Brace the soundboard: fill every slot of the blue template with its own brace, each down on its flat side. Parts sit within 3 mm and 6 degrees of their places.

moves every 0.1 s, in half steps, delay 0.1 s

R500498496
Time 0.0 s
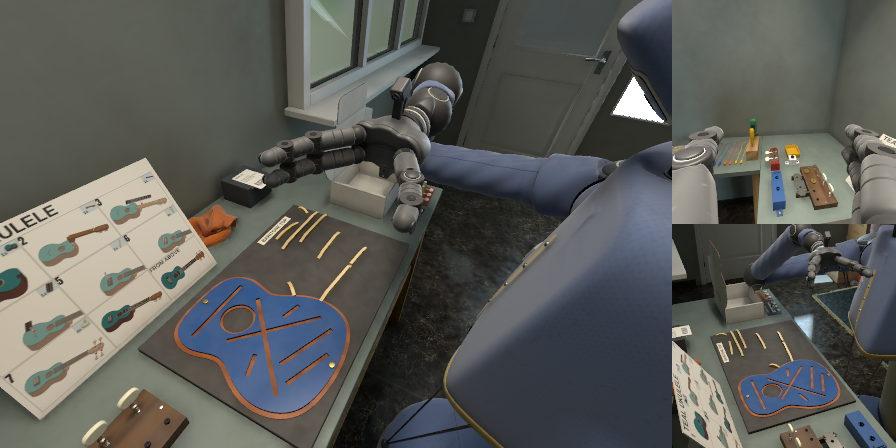C538 R502551329443507418418504557152t500408677i515590678m485590678e559613481

B498505506
B495516520
B491527534
B489530538
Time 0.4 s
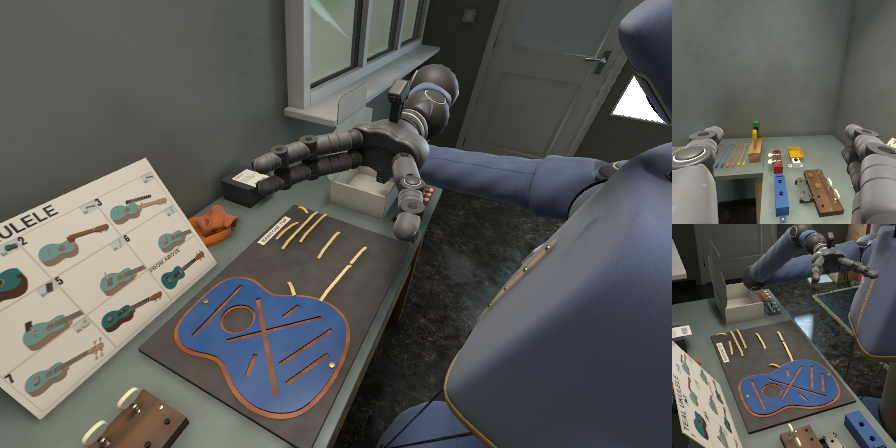C538 R500551318448507415415504553152t500408677i515590678m485590678e547613472

B491524529
B496511514
hold
hold
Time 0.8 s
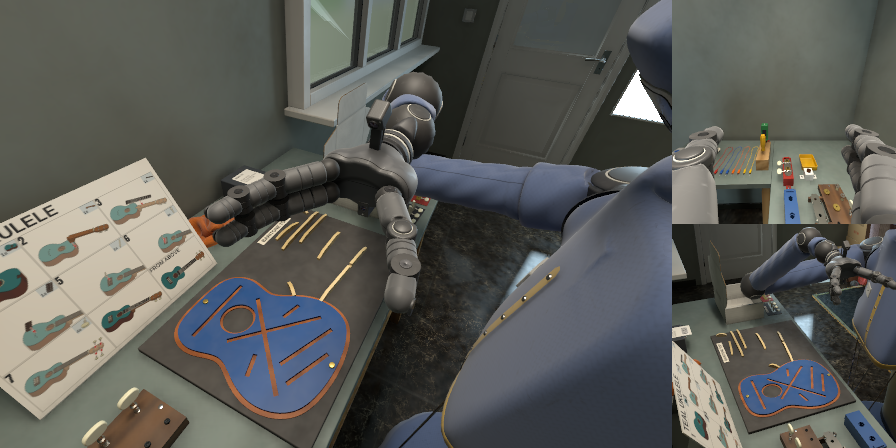C538 R497551305452507412412504548152t500408677i515590678m485590678e537613463

hold
hold
R498500490
hold
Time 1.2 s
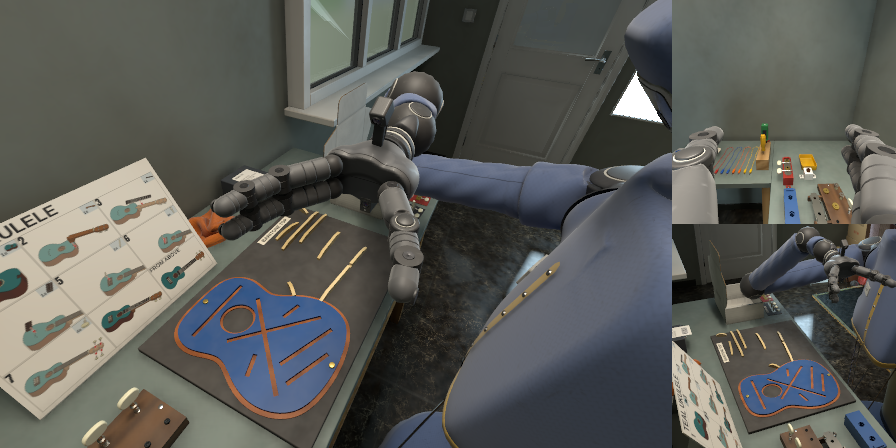C538 R497551306452507412412504548152t500408677i515590678m485590678e537613463

hold
hold
hold
hold
hold
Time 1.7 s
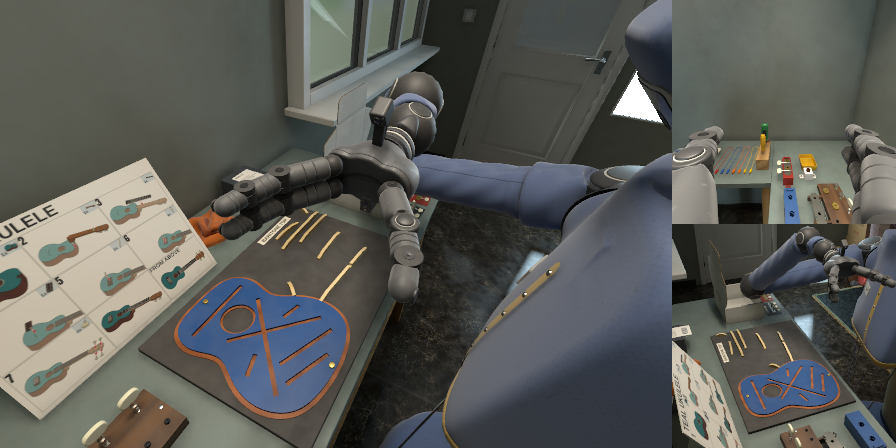C538 R497551306452507412412504548152t500408677i515590678m485590678e537613463

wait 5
R501504508497500493500t500506500i500494500m500494500
R502508521496502484500t500512500i500488500m500488500
R503512533496502480500t500511500i500489500m500489500
R503516538495502478500t500509499i500490499m500490499
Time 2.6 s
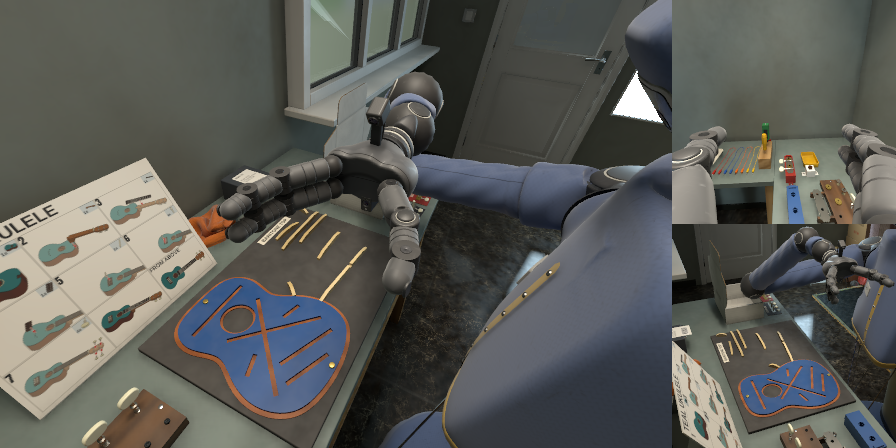C538 R497552308452508413413509548146t500415677i515583679m485583679e539614465

R501520543494502474500t500507499i500489499m500489499
R502522547494504470500t500506500i500489500m500489500
R502524553494504466500t500506500i500488500m500488500
R503526555495506463500t500507500i500488500m500488500
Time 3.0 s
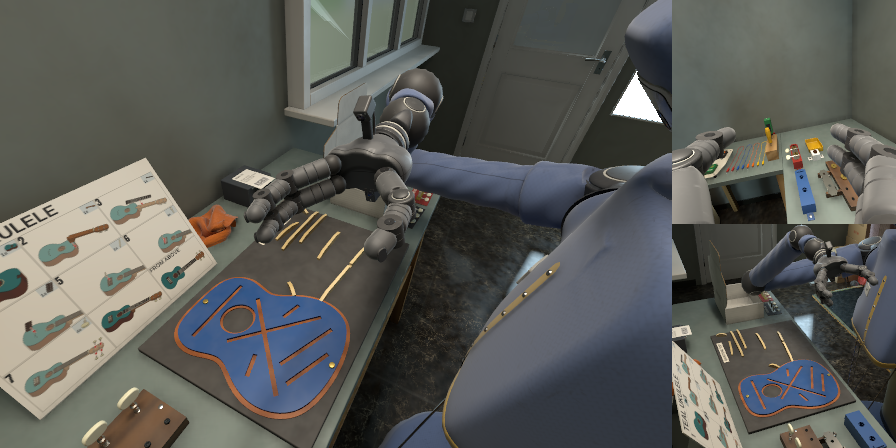C538 R498556318452513413418528549121t500426677i515569678m485569678e548615473

R501532560494508459500t500508500i500488500m500488500
R503534564495508457500t500508500i500488500m500488500
R504538568496510454500t500509500i500488499m500488499
R505536569498512453500t500509500i500488494m500488494
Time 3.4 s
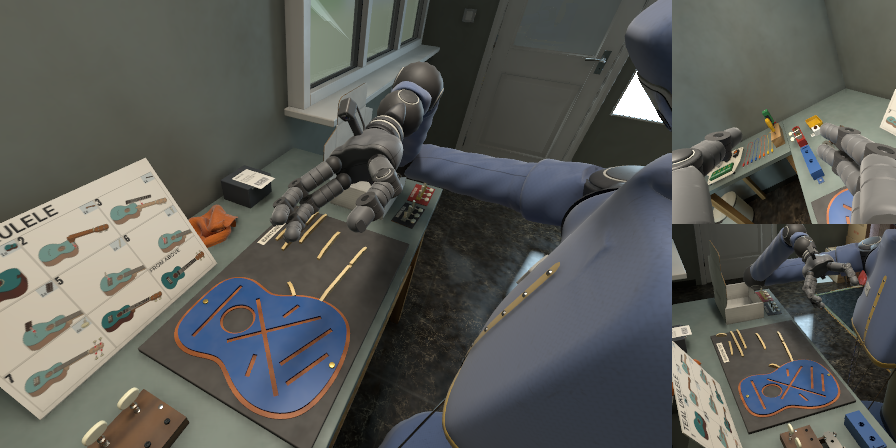C538 R499564333454524415435556552094t500436677i515552678m485552678e563613484

R503540570497514451500t500510500i500488488m500488488
R503542575498516449500t500510500i500487484m500487484
R503546576499520446500t500510498i500489488m500489488
R503546575499522446500t500512491i500490494m500490494
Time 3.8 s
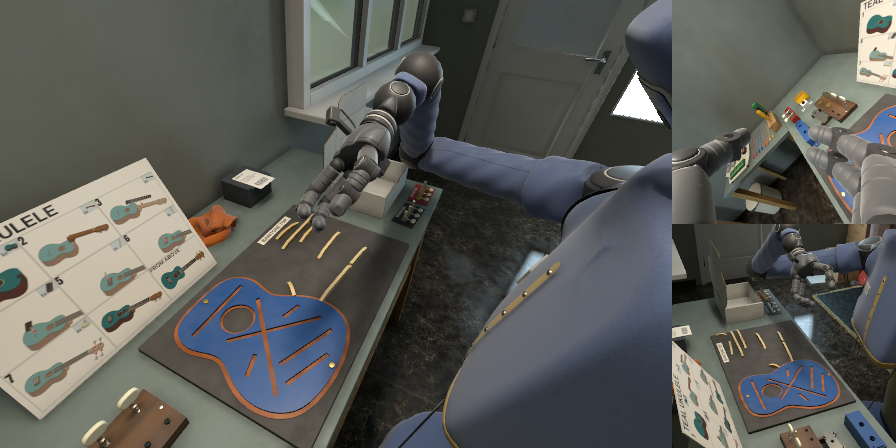C538 R500574350456539419465576555064t500448677i515535663m485535663e576608493

R503548575501526445500t500512485i500491498m500491498
R503548575503528445500t500512485i500489500m500489500e555446534
R503550575506530446500t500510491i500495500m500495500e564426539
R503550575506532448500t500508496i500495500m500495500e562416535
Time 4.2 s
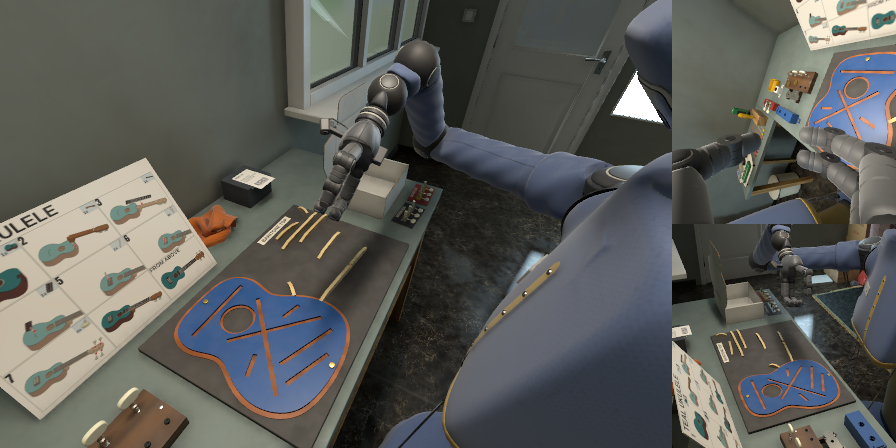C538 R500585367460556427509582557036t500465661i515523660m485523660e587598499

R505552574506536448500t500506499i500497500m500497500e568398533
R504552572507540449500t500505500e565392527
R504552568511540452500t500507500e548396517
R502554566511542452500t500506500e534404508
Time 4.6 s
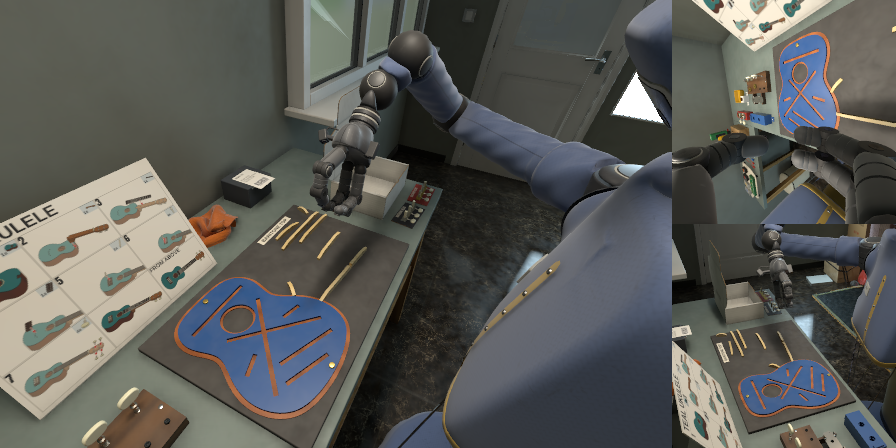C538 R502597383467572439552568552025t500473659i515520660m485520660e599577505

R500550563512544456500t500505500e529394501
R502550558514544460500t500501499i500498499m500498499e520398496
R503548555514544462500t500502500i500499500m500499500e513398490
R504548550516544465500i500501500m500501500e501400482
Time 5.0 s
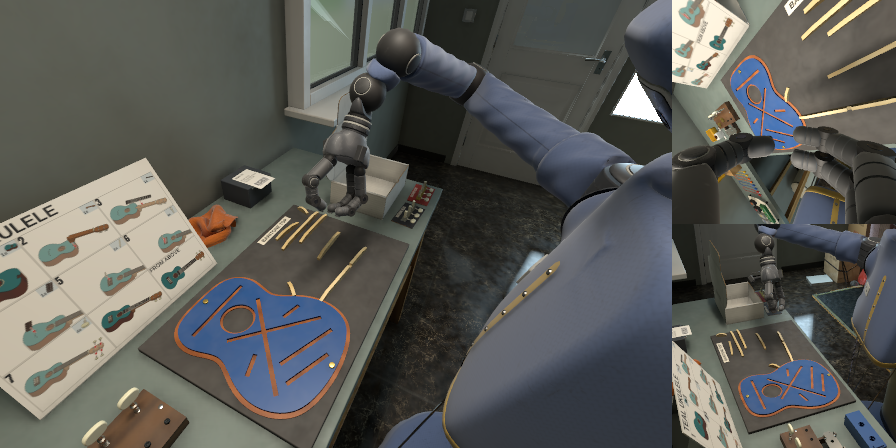C538 R502608395474584452581545536019t500478658i515519660m485519660e603561504

R503548549517544469500i500501500m500501500e492414480
R500544543516542472500e484422476
R501542539518542475500e476418469
R501540534519542477500e469428467
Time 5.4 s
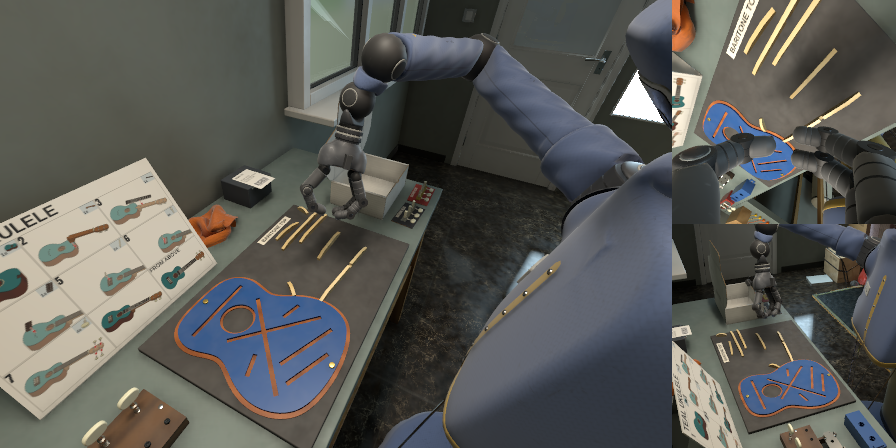C538 R503620408485594470598518507018t500479659i515519660m485519660e600538499

R501538528518540480500e467434468
R502536525517536482500e465444467
R500532522518532486500e465448467
R501530517517530489500e462454466
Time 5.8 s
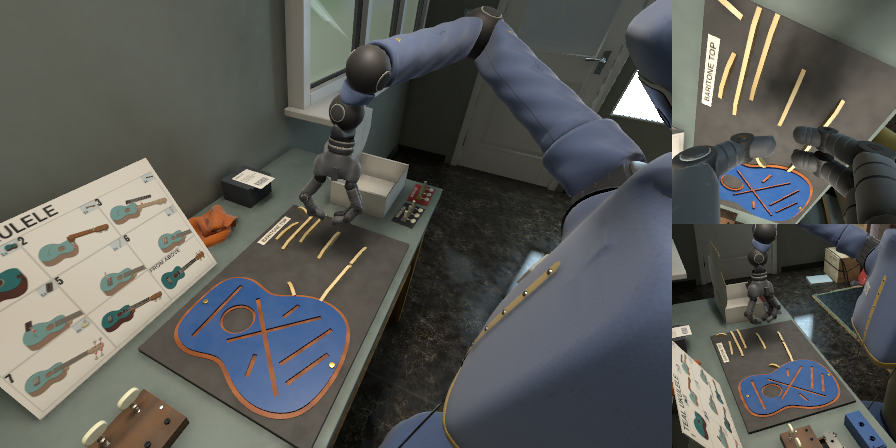C538 R503628414492598483598506483018t500479659i515519660m485519660e595528493

R499526513515528489500e462466470
R499522509514526492500e464466470
R500520506512522493500e469462467
R502514504510516494500e471472473
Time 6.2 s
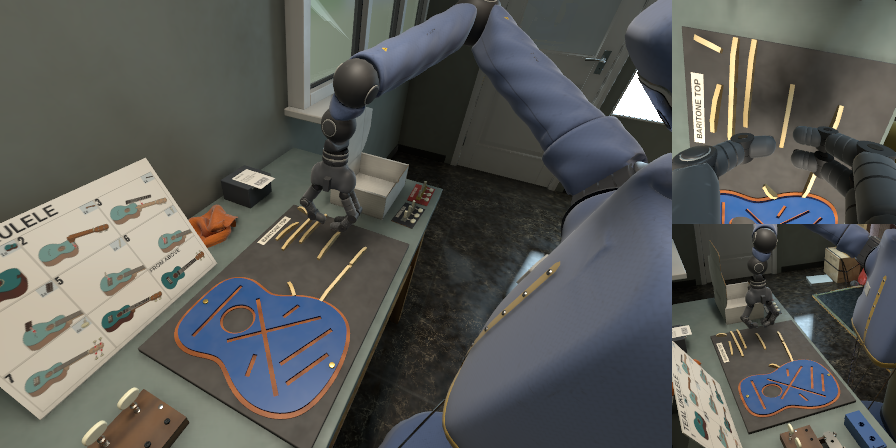C538 R503634418497600495593501463018t500479659i515519660m485519660e587519486

R500510500507510497500e481492486
Re495500498
hold
R501496497
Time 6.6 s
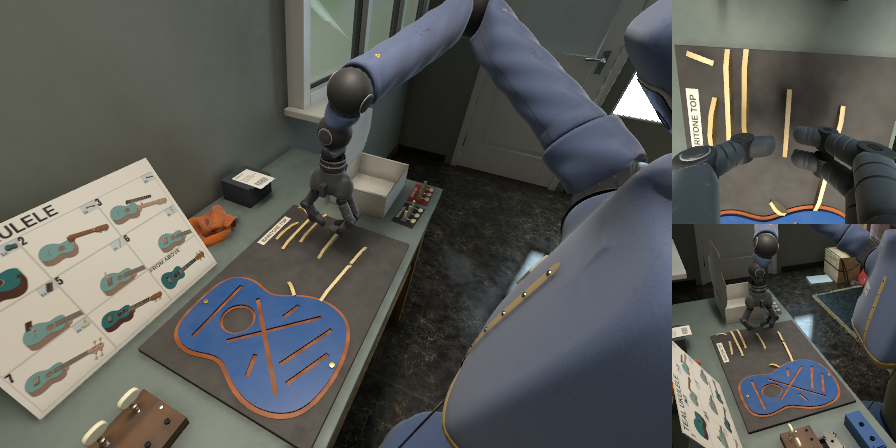C538 R503637419500600500590500456018t500479659i515519660m485519660e583515482

hold
hold
R500496496
R500496494
R500496494
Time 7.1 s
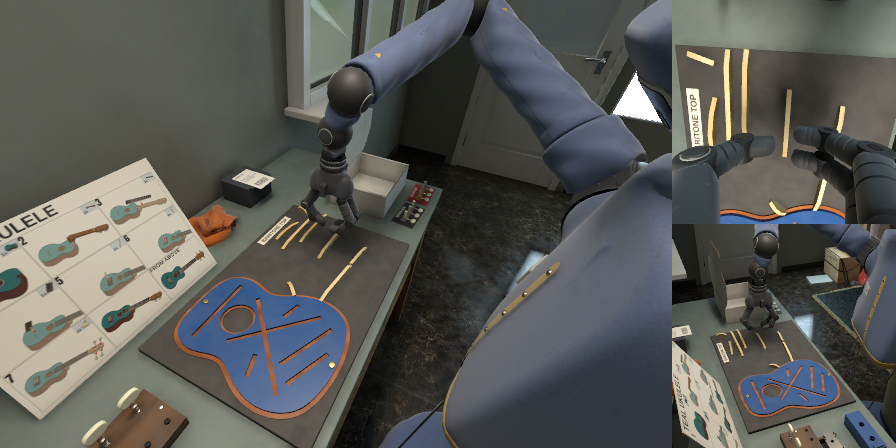C538 R503637419500600500590500456018t500479659i515519660m485519660e583515482

hold
hold
R504536498497500499500
R508570499t500504500i500496500m500496500
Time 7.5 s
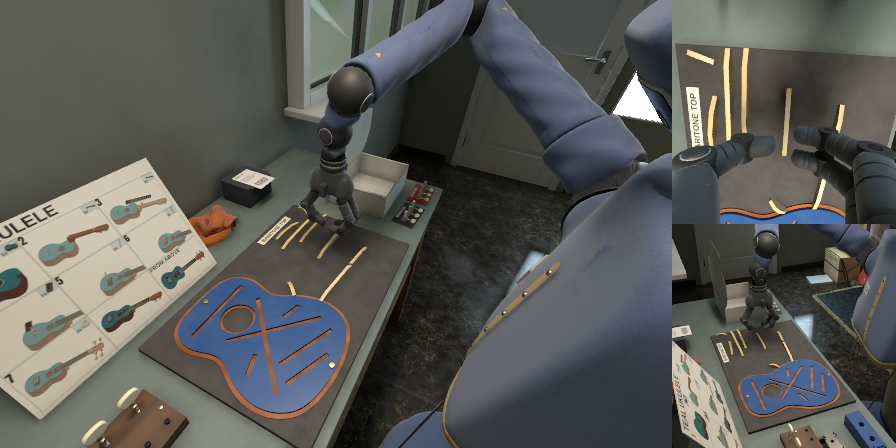C538 R503637418500600500590500456018t500479659i515519660m485519660e582517483

R507574501497500499500t500505500i500495500m500495500
R504552498t500505500
R503526497t500504500i500495500m500495500
Rt500503500i500495500m500495500
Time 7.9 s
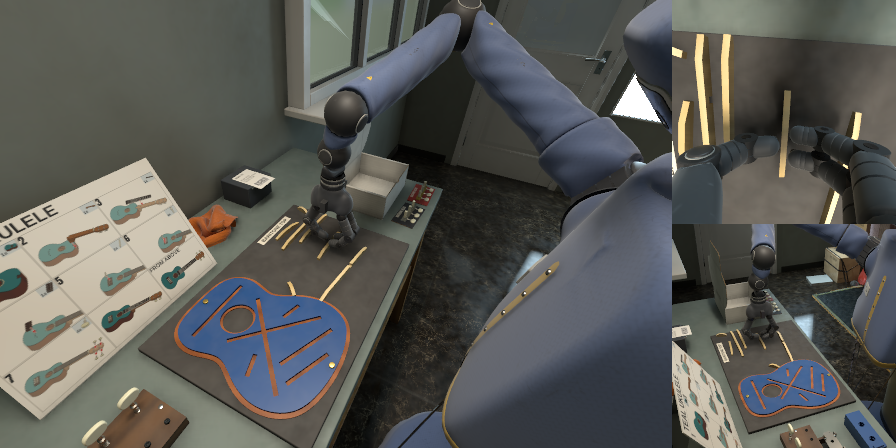C538 R504651418501600498590498456008t500484659i515515660m485515660e579525486

Rt500503500i500495500m500495500
Rt500504500i500495500m500495500
Rt500504500i500496500m500496500
Rt500501499i500499499m500499499
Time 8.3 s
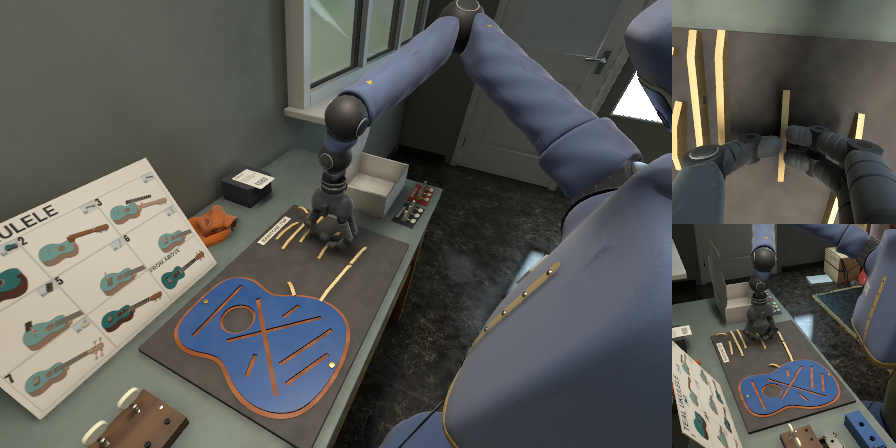C538 R505651418501600498590499456001t500487659i515510660m485510660e579525486

Rt500502497i500498498m500498498
R499500498t500503497
Ri500497498m500497498
Rt500504498
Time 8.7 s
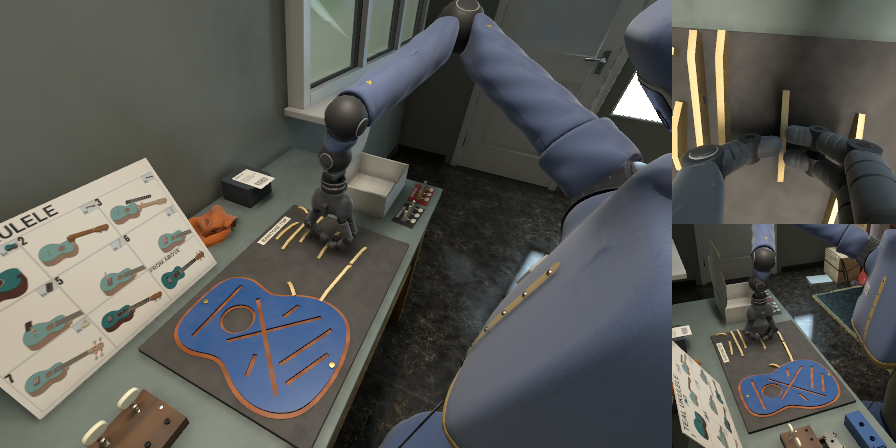C538 R504651418501600498590499456001t500487659i515510660m485510660e579525486

R501486497e506490498
R501468497e511478495
R499458492
R499462481500502500500
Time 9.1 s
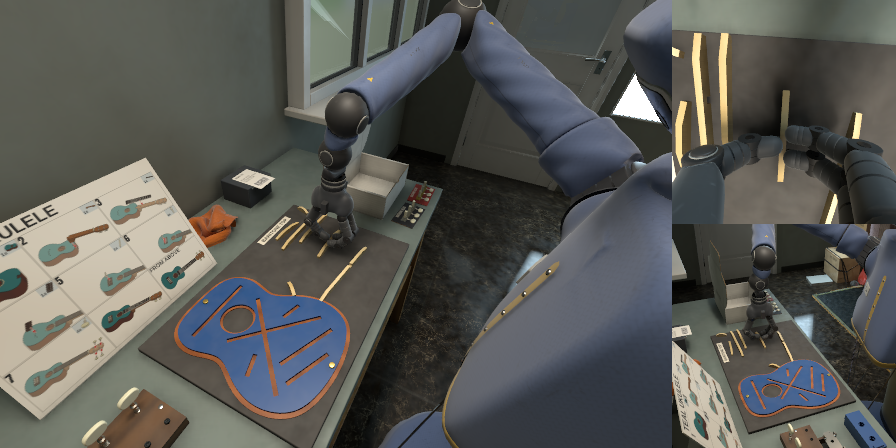C538 R504647418500600498590499456001t500487659i515510660m485510660e581521485

R495476461500506500500
R492484438499510498500
R489488416499512498500
R490488402500514500500e438490459
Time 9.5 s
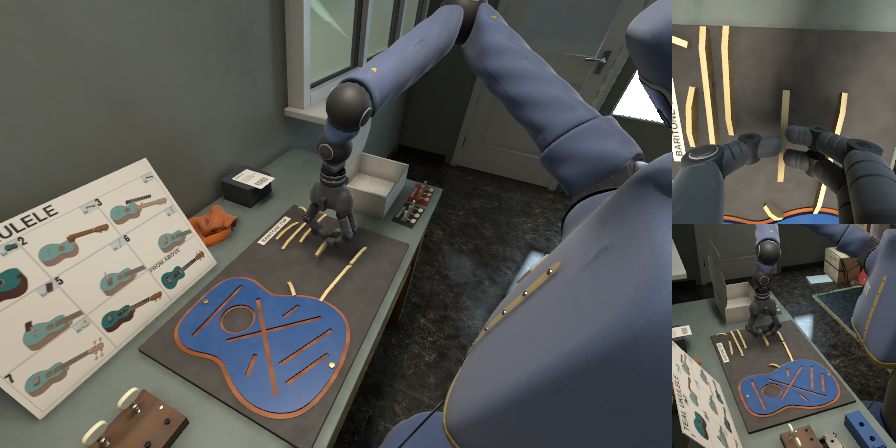C538 R503643411501600498588499452001t500487659i515510660m485510660e576519482

R490488396500516500500e432490450
R488490392500516500500e432494450
R488494392498516501500e431500448
R488498392498516501500e430502447
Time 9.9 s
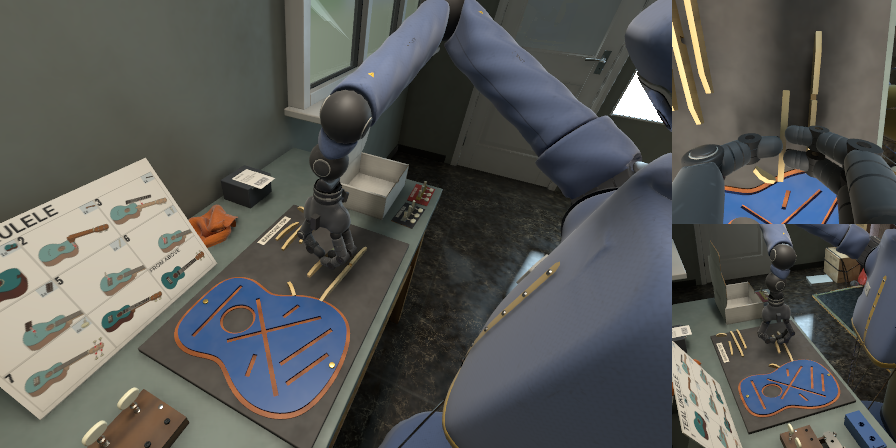C538 R501641390501600499582499443001t500487659i515510660m485510660e562517471

R488500392499518498500e426506442
R488502392499516498500e427510439
R486506393498516501500e431510438
R488508392498516501500
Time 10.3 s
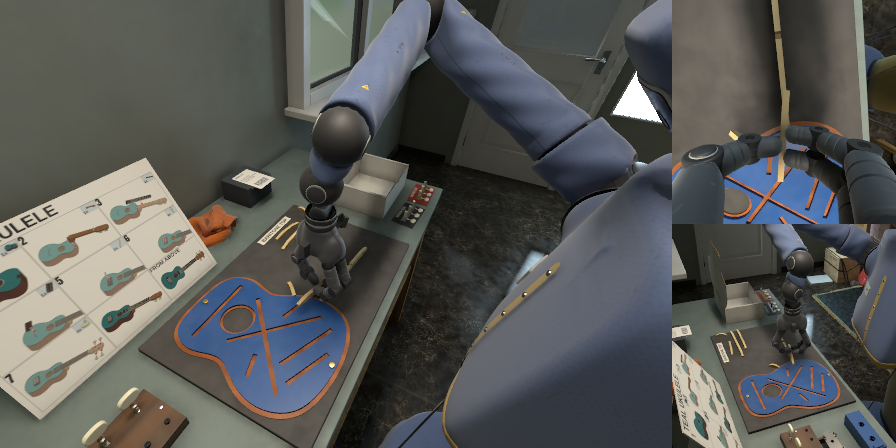C538 R498641368502600499574498433001t500487659i515510660m485510660e546517457

R489508401500516500500
R491508411500514500500
R492510430498510501500
R496514454498506501500
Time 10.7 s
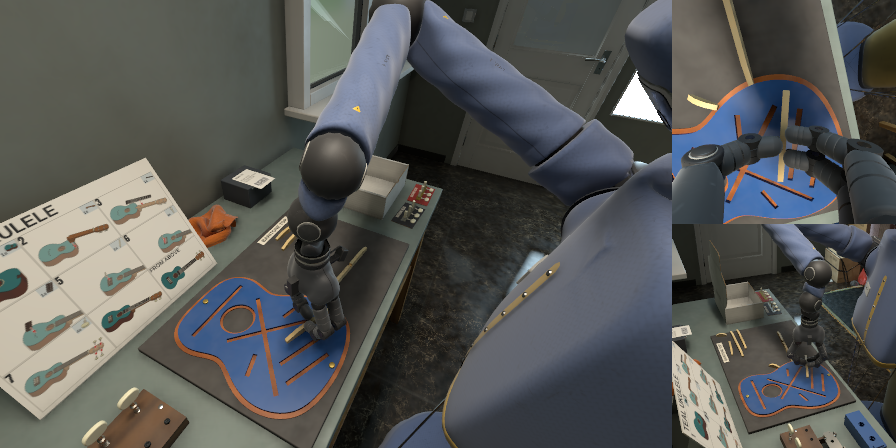C538 R496643345502600499565498424001t500487659i515510660m485510660e529519439

R498518475498504501500
R500522489
R500518496
R499508498
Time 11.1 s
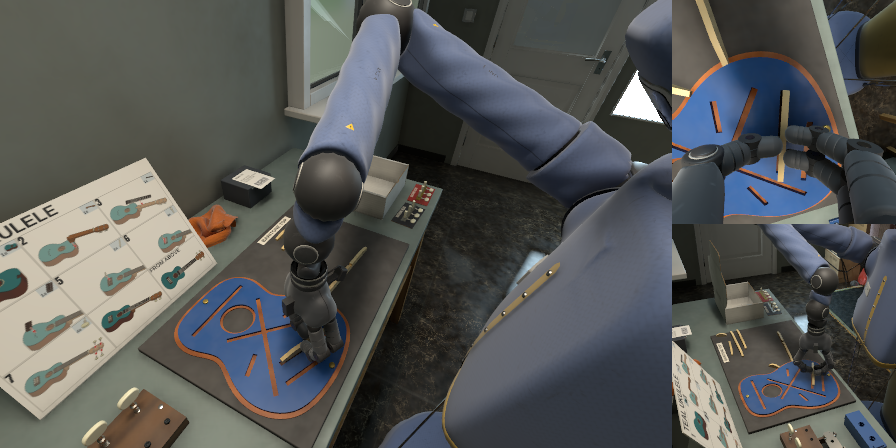C538 R495647341501600498563498423001t500487659i515510660m485510660e526522437

hold
hold
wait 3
R502500499
hold
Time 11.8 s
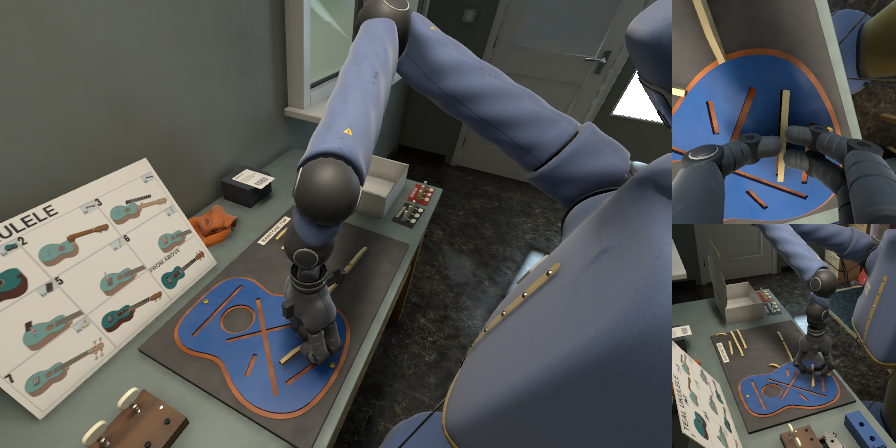C538 R495648341501600498563498423001t500487659i515510660m485510660e526523438

R500498500
hold
hold
hold
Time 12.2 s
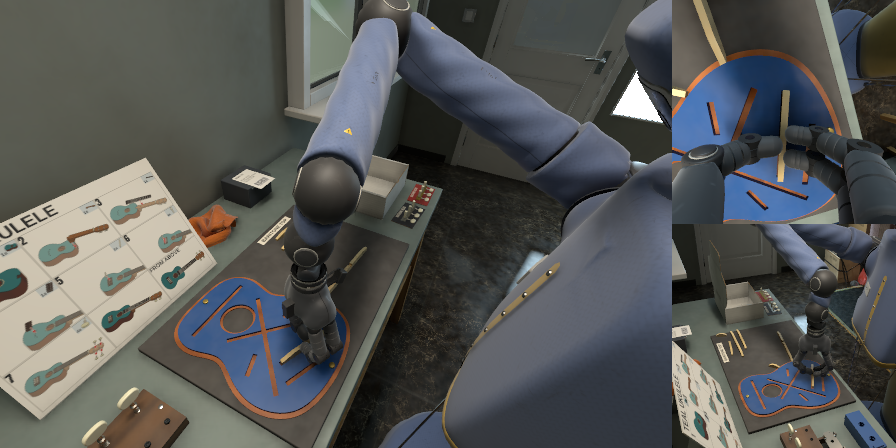C538 R495648341501600498563498423001t500487659i515510660m485510660e526523438

R499500498502500499500
R497502499
R497502497503500501500
hold
R499500498
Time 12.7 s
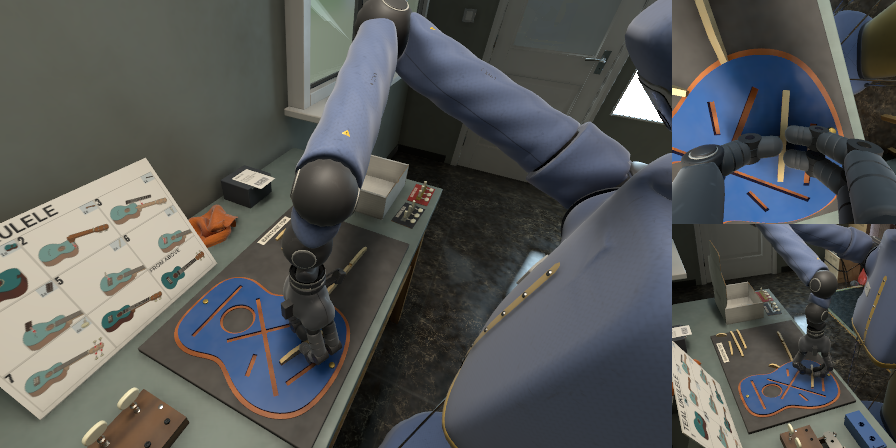C538 R494649341501600499563499423001t500487659i515510660m485510660e525523436

R500502500
hold
R501502497
R501502497
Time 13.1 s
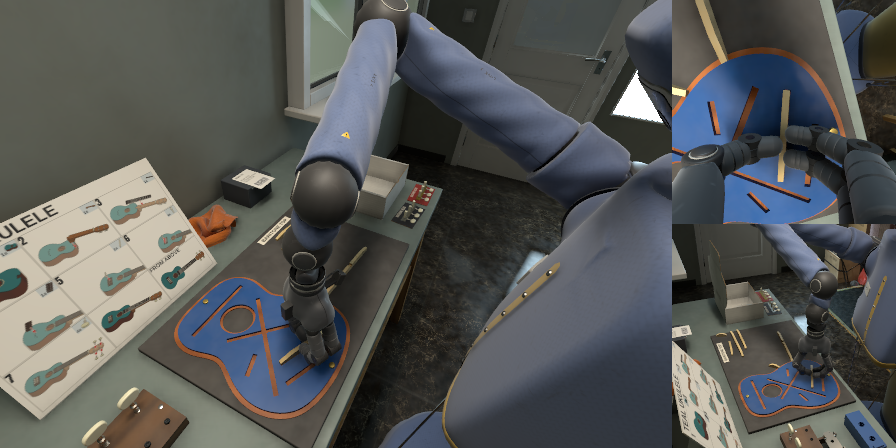C538 R494649341501600499563499423001t500487659i515510660m485510660e525524437

R501502497
hold
R501502497
hold
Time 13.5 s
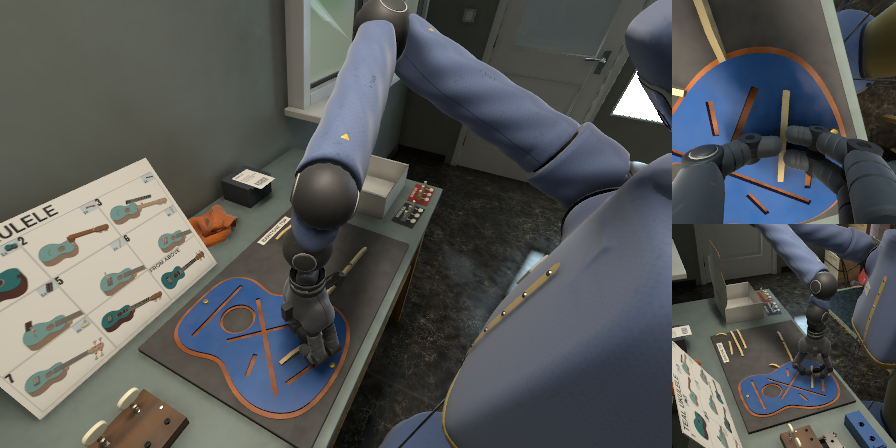C538 R494650341501600499563499423001t500487659i515510660m485510660e525524437

R499502498
hold
hold
Rt500502499i500498499m500498499
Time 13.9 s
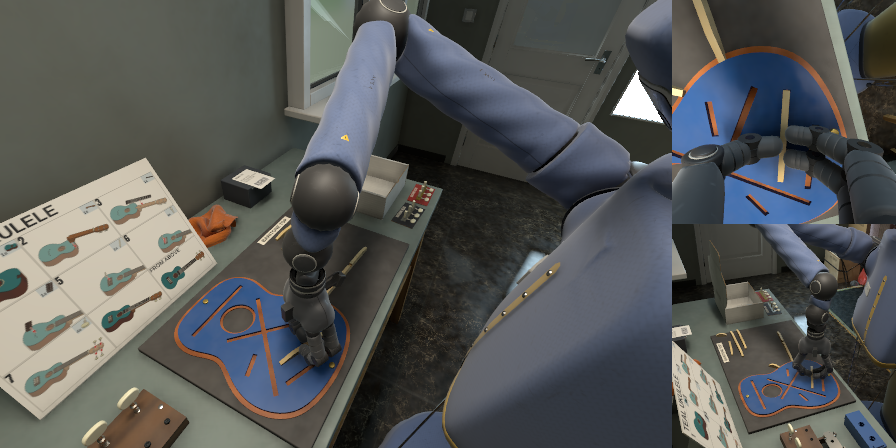C538 R494650341501600499563499423001t500487659i515510660m485510660e525524437

R501498497t500500499i500499500m500499500
Rt500498500i500502500m500502500
Rt500497500i500503500m500503500
Rt500494500i500507500m500507500
Rt500494500i500508500m500508500
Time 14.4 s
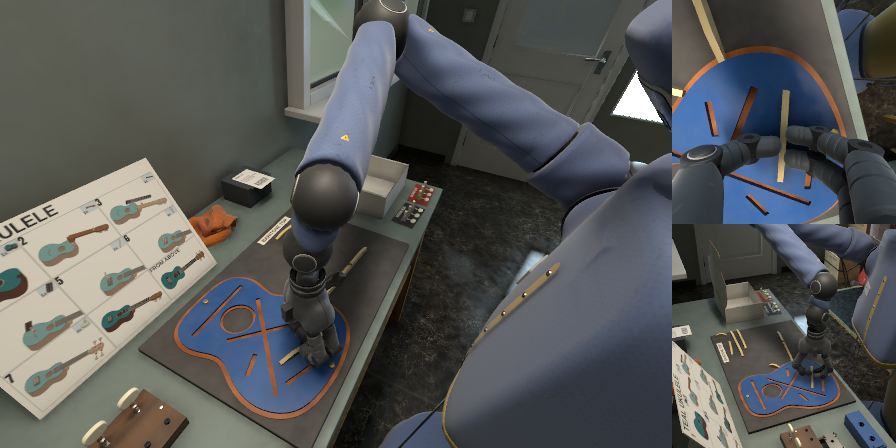C538 R494650341501600499563499423004t500485659i515512660m485512660e525524437

hold
hold
R499486498
R500474500
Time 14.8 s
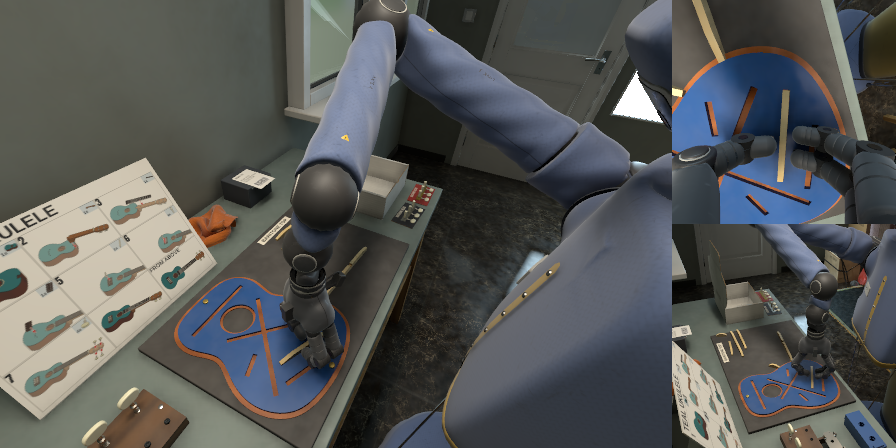C538 R495650341501600499563499423017t500480659i515519660m485519660e525524437

R498474505500492500500
R495480515501484497500
R491486530501470497500
R486490545501454497500
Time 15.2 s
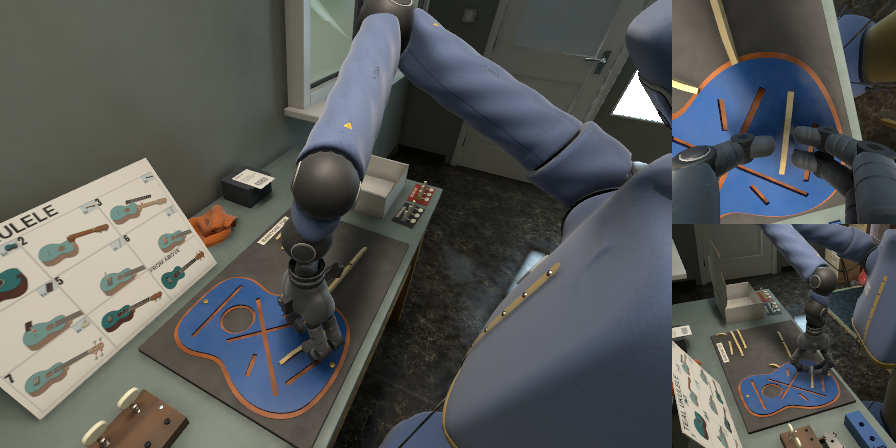C538 R494645344502600499570498428018t500479659i515519660m485519660e528520439

R481492558500440496500e530480526
R479494565500434496500e531478524
R478494567500430496500e531478524
R478496567500430496500
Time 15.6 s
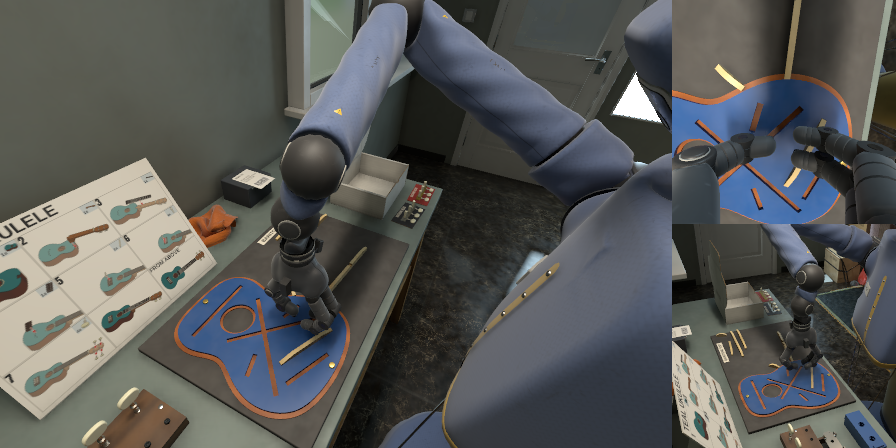C538 R490644356504600500594496465018t500479659i515519660m485519660e535516444

R478500567500430494500
R476502568500430494500
R480504560498436496500
R483504553498444496500e513486505
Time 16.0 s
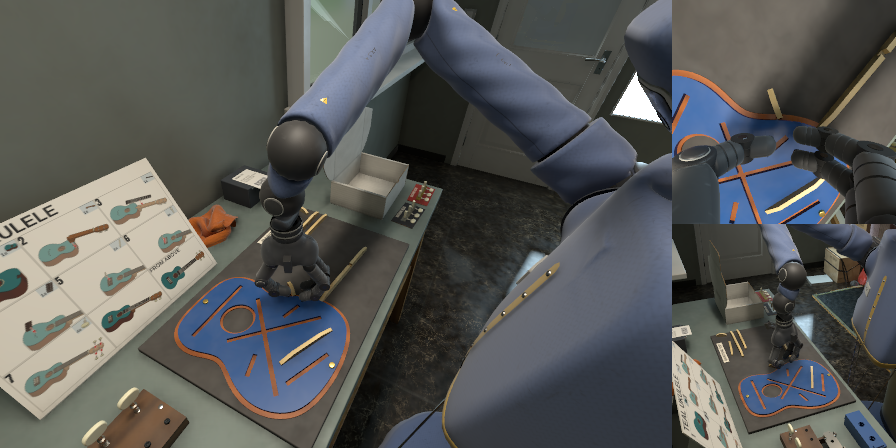C538 R485645369508600501599492510018t500479659i515519660m485519660e539513447

R489502537501460497500
R492500518501478497500
R497500508500490500500
hold
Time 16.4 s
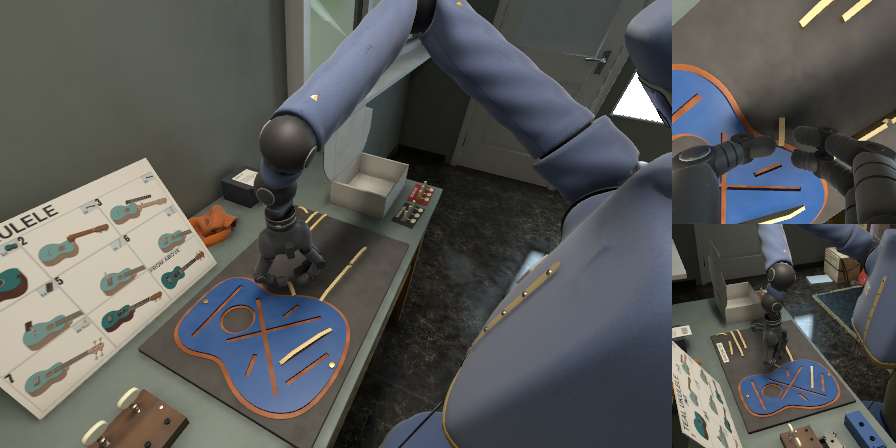C538 R483646378509600502591490540018t500479659i515519660m485519660e541511448

hold
hold
hold
hold
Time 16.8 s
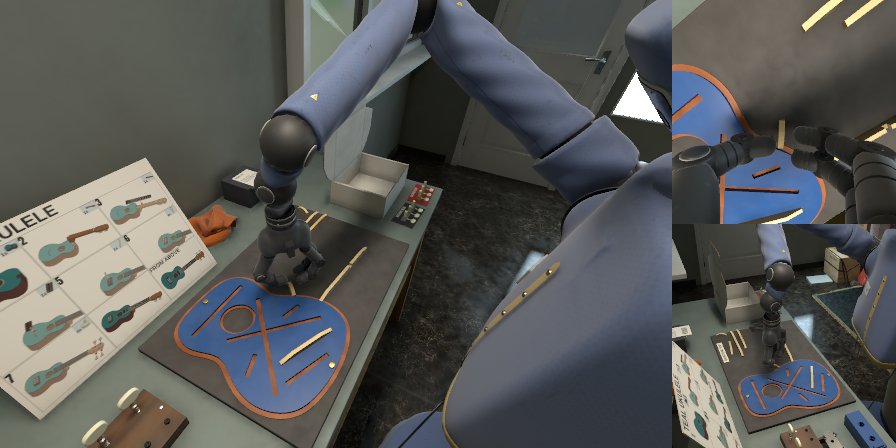C538 R483646379509600502591491540018t500479659i515519660m485519660e541511448

hold
R500498496
hold
hold
hold
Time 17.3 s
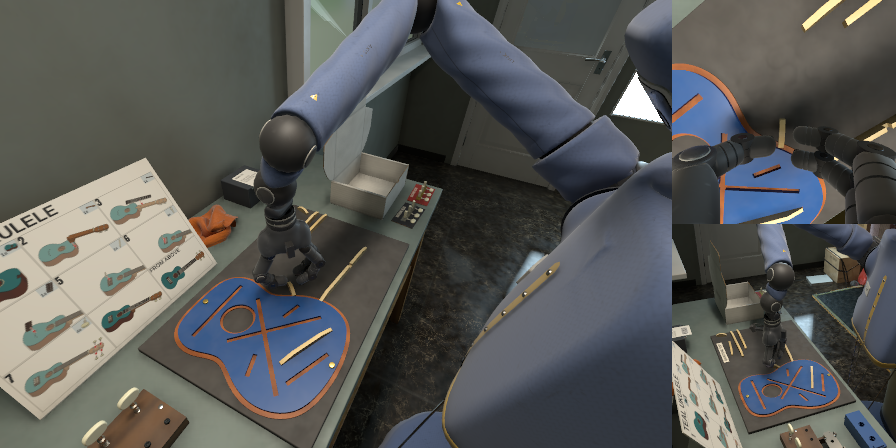C538 R483646378509600502591491540018t500479659i515519660m485519660e541511448

R500512496
R500526496t500505500i500496500m500496500
R500528496t500506500i500495500m500495500
R499520498i500495500m500495500
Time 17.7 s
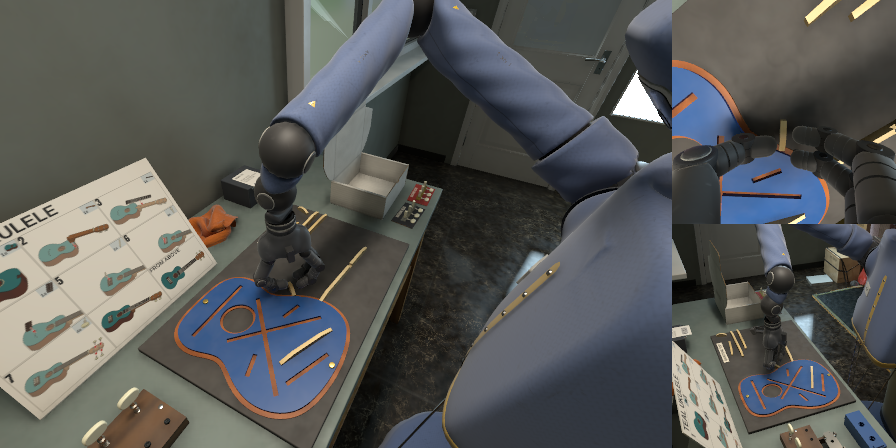C538 R483650378509600502591491540014t500482659i515518660m485518660e540513448

Rt500504500i500495500m500495500
R501502497t500503500i500495500m500495500
R501498497t500503500i500495500m500495500
Rt500504500i500495500m500495500
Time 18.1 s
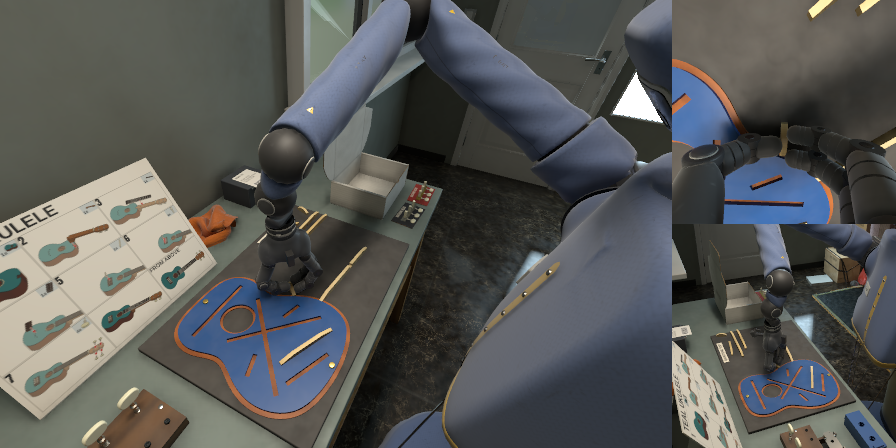C538 R483652378509600502591491540002t500487659i515511660m485511660e539515448

Rt500500499i500500499m500500499
Rt500501498i500498498m500498498
Rt500502498
Ri500497499m500497499
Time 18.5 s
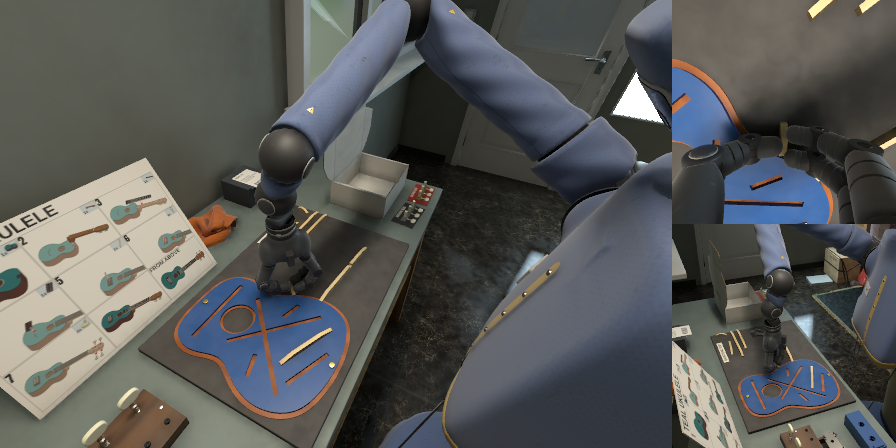C538 R483652378509600502591491540001t500487658i515511660m485511660e539515449

R501494497
R501478497
R500462496
R497462488500502500500
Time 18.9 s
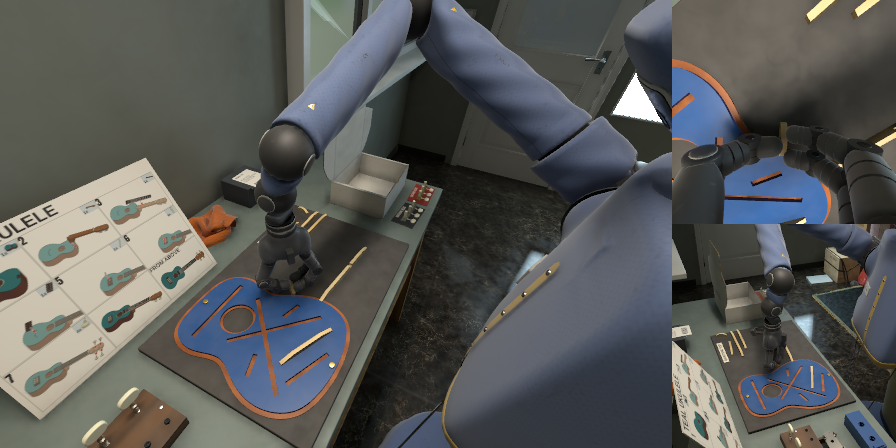C538 R483648378509600502591491540001t500487658i515511660m485511660e540512448

R495472476499506498500
R488480455501514497500e480496472
R480488437501522497500e466504460
R475492419501526497500e456512451
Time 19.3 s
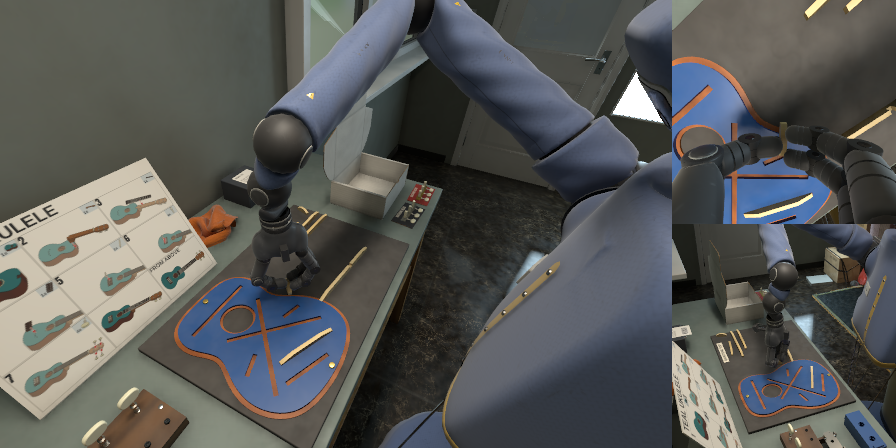C538 R480643370510599502594490531001t500487658i515511660m485511660e537511443

R475492413500530496500e453520450
R473494409501532497500e450524447
R474498407499532498500e451526444
R474502407499530498500
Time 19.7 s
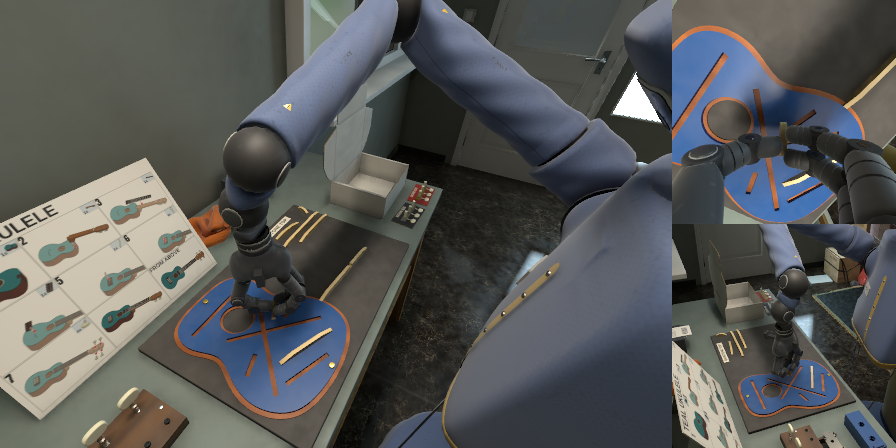C538 R475642351513599500599487509001t500487658i515511660m485511660e526515431

R476504410500530496500
R477506419500528496500
R479508429501524497500
R486512450500516500500
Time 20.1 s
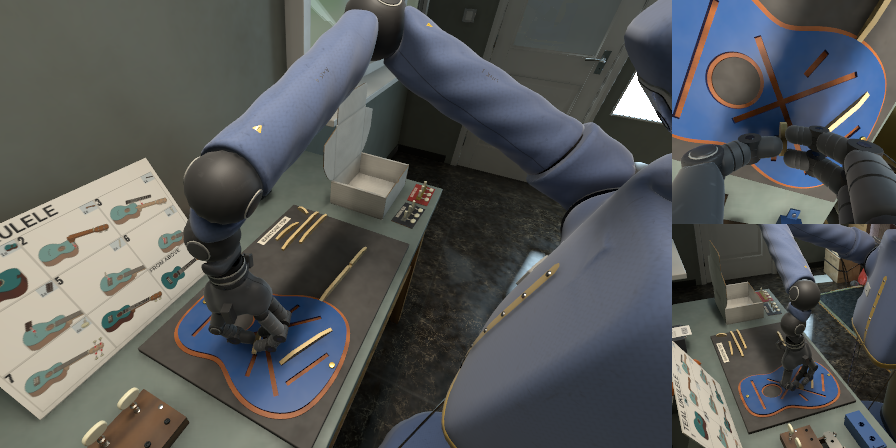C538 R469644334516599498598484489001t500487658i515511660m485511660e517521419

R494516470500510500500
R498520486
R500520496
R502512499
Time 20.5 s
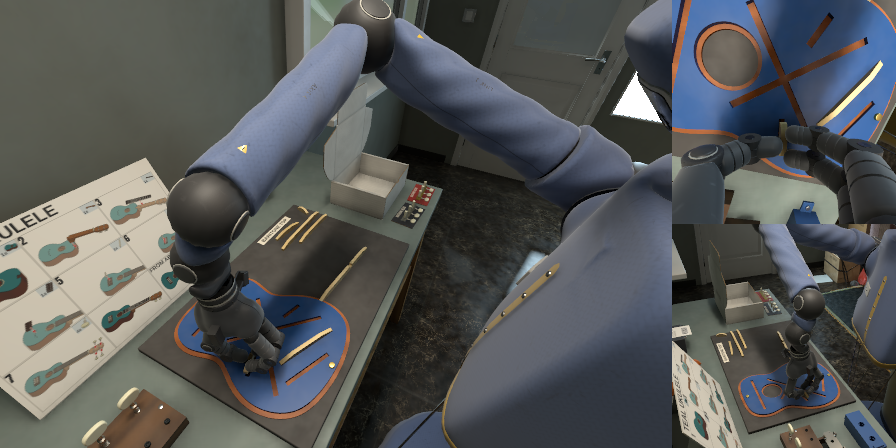C538 R468647330516599497597483484001t500487658i515511660m485511660e515524416

hold
hold
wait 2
R503498501
hold
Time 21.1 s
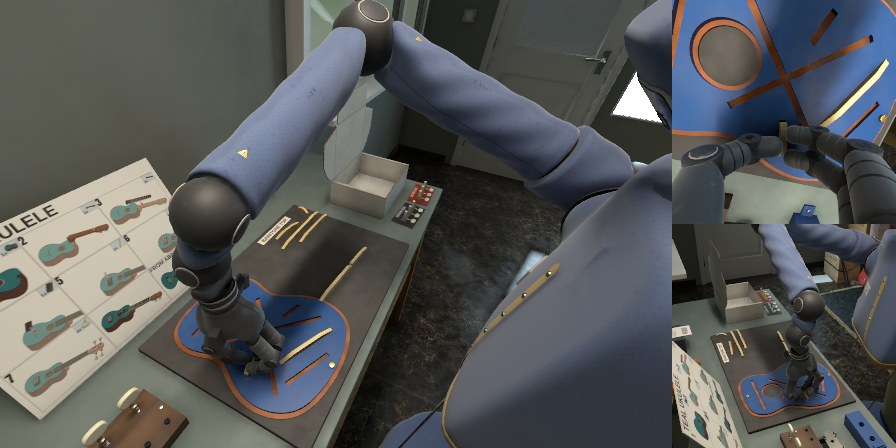C538 R468649330516599497597484484001t500487658i515511660m485511660e514525416

hold
R500498500
hold
hold
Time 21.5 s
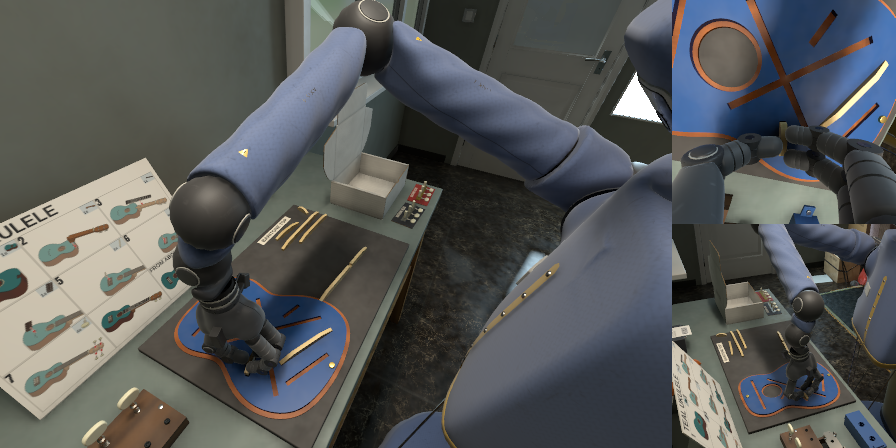C538 R468649330516599497597484484001t500487658i515511660m485511660e514525416

R502498499501500497500
R502500499501500493500
R500502500501500491500
R499504498
